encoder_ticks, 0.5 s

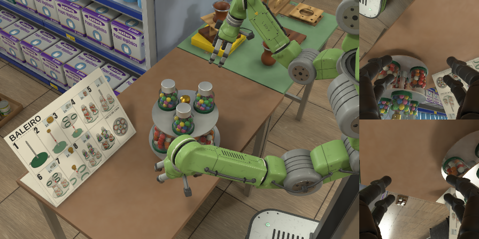R joints 18 -15 60 85 125 152 6, 496 -295 273, 29 5 -95, -13 99 1, 90, tips 19 -53 146, 18 53 147, -18 52 147, -18 -53 147. L joints 19 -24 67 69 158 133 -29, 485 219 203, 22 -38 -90, 86 50 0, 90, tips 18 53 147, 18 -53 147, -18 -53 147, -18 52 147. Torso joints 814. Base. Camera 263 888 1197, 21 -65 -73, -95 -31 0
2251,1880,2729,3016,3470,3783,2111,90,19,-53,146,18,53,147,-18,52,147,-18,-53,147,2259,1769,2815,2835,3842,3557,1722,90,18,53,147,18,-53,147,-18,-53,147,-18,52,147,814,0,0,2048

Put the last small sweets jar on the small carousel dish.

2261,1887,2712,3022,3482,3767,2115,90,19,-53,146,18,53,147,-18,53,146,-18,-53,147,2259,1769,2815,2835,3841,3556,1723,90,18,53,147,18,-53,147,-18,-53,147,-18,53,147,814,0,0,2048
